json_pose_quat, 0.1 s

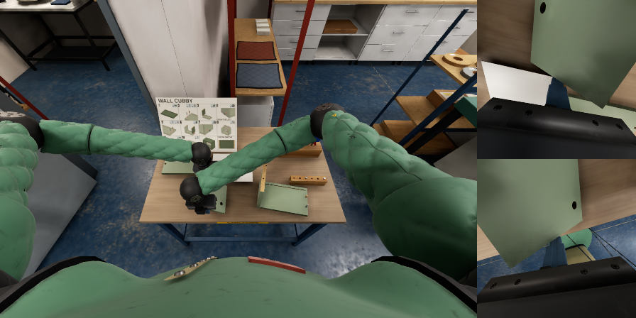R 411 138 74, -2 -11 -99, -4 -99 11, 0. L 571 132 76, 1 -11 -99, 4 99 -11, 0. Base. Head 0 54. Camera 138 5 858, 57 0 -82, 0 -100 0
{"right": {"position": [0.411, 0.138, 0.074], "rotation": [0.055, 0.998, -0.020, -0.009], "gripper": 0.000}, "left": {"position": [0.571, 0.132, 0.076], "rotation": [0.007, 0.019, 0.998, -0.056], "gripper": 0.000}, "base": [0.000, 0.000, 0.000], "head": [0.000, 0.950]}

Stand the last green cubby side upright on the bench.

{"right": {"position": [0.418, 0.135, 0.083], "rotation": [-0.028, 0.999, -0.020, 0.002]}, "left": {"position": [0.564, 0.130, 0.083], "rotation": [-0.002, 0.020, 0.999, 0.027]}}
